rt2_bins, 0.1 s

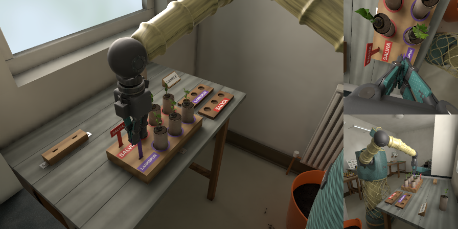R 638 115 991, 0 0 -100, -100 -5 0, 1. Camera 258 434 1451, 49 -61 -62, -78 -62 0

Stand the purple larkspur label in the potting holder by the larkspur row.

0 128 128 126 128 128 128 255
